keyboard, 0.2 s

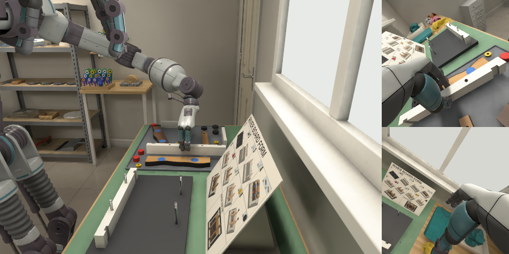R -180 28 422, 0 100 0, 100 0 -5, 119, tips 21 -14 152, 30 130 154, 6 130 155. L -26 492 1051, 0 100 1, 6 -1 100, 18, tips 22 -38 153, 34 -76 154, 9 -76 155. Base. Camera 561, 0 36 93, 100 1 0

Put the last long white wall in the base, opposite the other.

L> d1 r20 s28 q7 x15
